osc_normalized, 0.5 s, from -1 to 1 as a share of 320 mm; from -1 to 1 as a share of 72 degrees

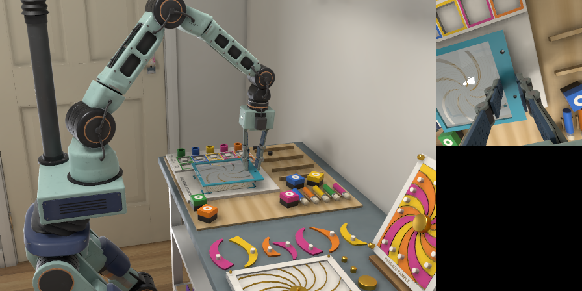R 515 87 72, -8 0 -100, 100 -3 -8, 27. Base. Camera -2 -1375 747, 25 90 -37, 96 -27 0

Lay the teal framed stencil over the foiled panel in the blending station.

[-0.007, 0.001, -0.028, 0.000, 0.005, 0.018, 0.67, 0.000, 0.000, 0.000]
